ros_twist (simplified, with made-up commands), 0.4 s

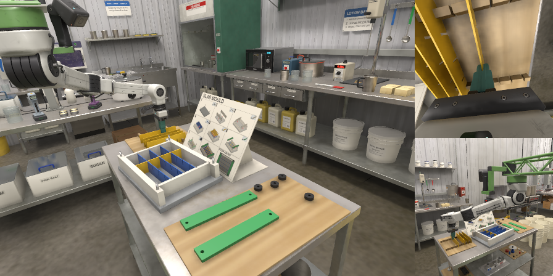R 811 332 50, 0 0 -100, 2 100 0, 2. Base. Camera 385 -888 526, 46 79 -39, 85 -53 -7

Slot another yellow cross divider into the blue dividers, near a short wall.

twist: {linear: {x: -0.001, y: -0.002, z: 0.104}, angular: {x: 0.00, y: 0.00, z: 0.00}}
gripper: {position: 0.000}
cmd_vel: {linear: {x: 0.000, y: 0.000}, angular: {z: 0.000}}
